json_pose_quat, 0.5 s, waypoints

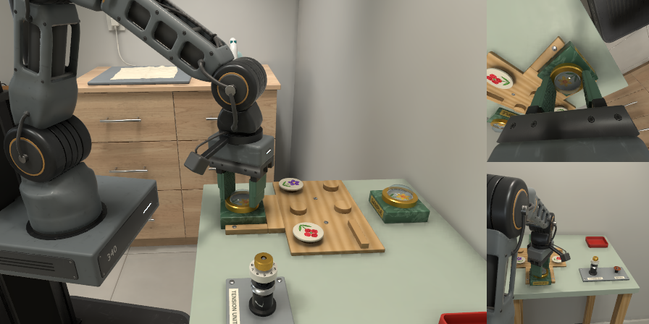R 446 -42 49, 1 0 -100, -95 31 -1, 46. Base. Camera 542 -566 356, -16 89 -42, 98 17 0
{"arm": {"position": [0.446, -0.042, 0.049], "rotation": [0.005, -0.586, 0.810, -0.001], "gripper": 0.046}, "base": [0.000, 0.000, 0.000]}

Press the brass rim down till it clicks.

{"arm": {"position": [0.446, -0.042, 0.038], "rotation": [0.004, -0.586, 0.810, 0.000]}}
